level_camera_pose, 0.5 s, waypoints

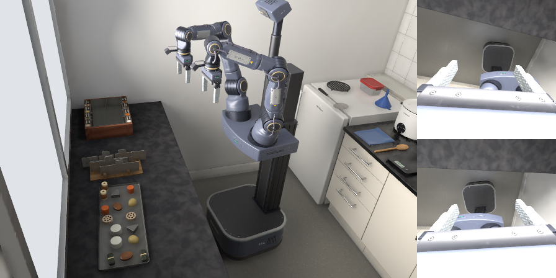R -93 794 1774, 0 100 0, -41 0 91, 110. L 44 732 1453, 0 100 0, -41 0 91, 110. Base. Camera 1248, 3 56 83, 100 -5 0
R477699694500600500459500591110 L511683613500600500459500591110 B500500500

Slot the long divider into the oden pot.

R477698694500600500459500591110 B507454623
